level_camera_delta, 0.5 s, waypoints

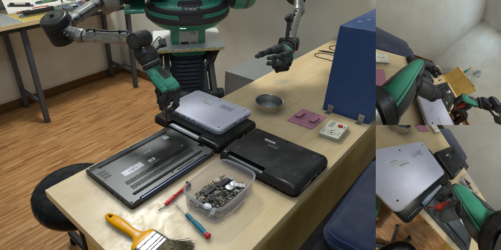R -80 495 935, -16 99 1, 87 14 -48, 9, tips 15 33 124, 24 58 125, 6 56 124, -10 43 56, -22 42 51. L 239 377 1042, -89 2 -46, -46 3 89, 42, tips 15 -18 124, 23 -75 126, 6 -75 125, -10 -40 66, -21 -39 60. Base. Camera 584, -1 51 86, 100 2 0

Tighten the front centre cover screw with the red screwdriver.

R499506501501519500493t504521492i497490496m500495498r500500500l500500500 L499501499500500500501t500500500i500500500m500500500r500500500l500500500 B500500500
